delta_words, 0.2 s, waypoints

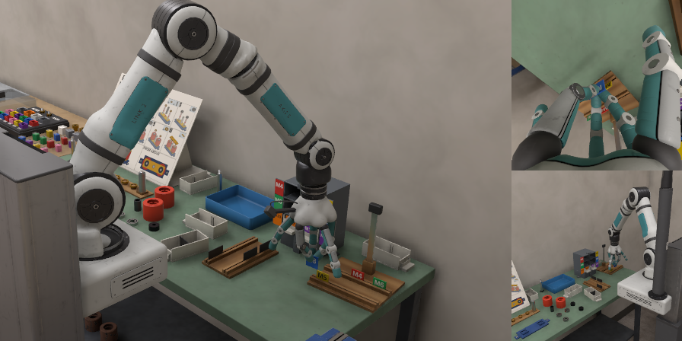R 163 752 1316, 6 100 -3, 70 -2 71, 1, tips 0 -7 147, 95 -31 142, 6 7 149, -7 8 148, -97 -32 142. Base. Camera 852, 2 38 92, 100 -4 0

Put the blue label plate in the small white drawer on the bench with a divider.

R left 50 up 1 away 17 tipnear 1 cw 1 close 1t500505497i498501501m495494496r505495496l502501501 B500500500
